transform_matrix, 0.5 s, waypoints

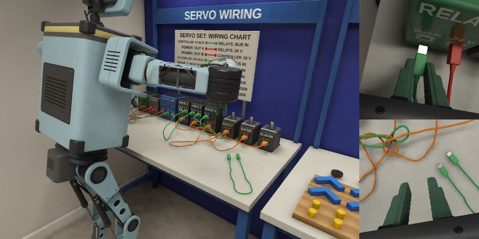R 397 -401 220, 31 5 -95, 14 -99 -1, 25. L 552 394 58, 55 -3 -83, -2 -100 2, 15. Base. Camera -538 -928 566, 72 60 -34, 64 -77 2
right matrix: 0.941 0.138 0.309 0.397 0.129 -0.990 0.050 -0.401 0.313 -0.007 -0.950 0.220; gripper: 0.025
left matrix: 0.834 -0.020 0.552 0.552 -0.005 -1.000 -0.028 0.394 0.552 0.021 -0.834 0.058; gripper: 0.015
base: 0.000 0.000 0.000

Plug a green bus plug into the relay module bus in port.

right matrix: 0.940 0.138 0.311 0.397 0.129 -0.990 0.050 -0.401 0.315 -0.007 -0.949 0.221
left matrix: 0.830 -0.019 0.558 0.576 -0.009 -1.000 -0.022 0.395 0.558 0.013 -0.830 0.059; gripper: 0.000
